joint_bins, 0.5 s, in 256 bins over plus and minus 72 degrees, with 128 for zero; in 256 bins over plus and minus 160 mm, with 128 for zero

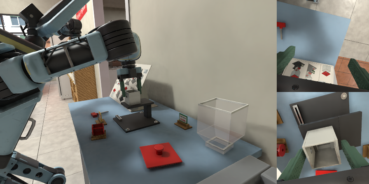R joints 139 28 -101 99 -78 94 -22, 509 -143 150, 0 -16 -99, 100 1 0, 74. L joints 22 127 44 124 -43 92 -128, 333 275 315, 0 0 -100, 0 100 0, 110. Torso joints 349. Base. Camera 207 -829 338, 43 87 -24, 89 -45 -4

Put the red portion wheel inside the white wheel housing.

134 127 133 124 134 135 125 170 128 128 128 128 128 128 128 255 128 128 128 128
